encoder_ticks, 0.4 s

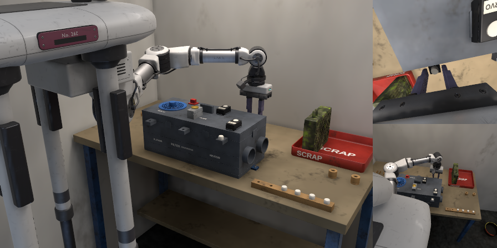R joints -28 100 90 86 -100 -90 -62, 792 -146 147, 0 0 -100, -8 100 0, 34. Torso joints 634. Base. Camera -447 -881 670, 70 61 -37, 65 -76 -2
1725,3186,3077,3022,909,1020,1347,34,634,0,0,2048

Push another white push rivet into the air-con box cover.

1731,3222,3063,3023,874,1004,1336,34,633,0,0,2048
